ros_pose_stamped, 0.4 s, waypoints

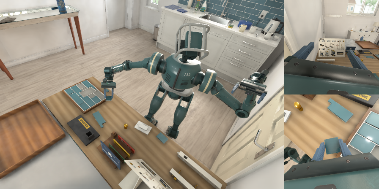R 405 -439 70, 52 31 -79, 50 -87 -1, 45. L 323 380 455, 95 -32 -7, -32 -93 -18, 110. Base. Camera 1057 99 936, -66 -26 -70, -45 89 9
right_pose: {position: {x: 0.4052, y: -0.4394, z: 0.0701}, orientation: {x: -0.915, y: -0.245, z: -0.310, w: 0.086}}
right_gripper: {position: 0.0449}
left_pose: {position: {x: 0.3231, y: 0.3800, z: 0.4554}, orientation: {x: 0.708, y: -0.183, z: 0.680, w: 0.048}}
left_gripper: {position: 0.1100}
base: {forward: 0.0000, left: 0.0000, turn_left: 0.000}

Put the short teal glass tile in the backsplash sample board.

right_pose: {position: {x: 0.4221, y: -0.5411, z: 0.0654}, orientation: {x: -0.947, y: -0.006, z: -0.321, w: 0.003}}
right_gripper: {position: 0.0361}
left_pose: {position: {x: 0.3232, y: 0.3800, z: 0.4553}, orientation: {x: 0.708, y: -0.183, z: 0.680, w: 0.048}}
base: {forward: 0.0000, left: 0.0001, turn_left: 0.000}
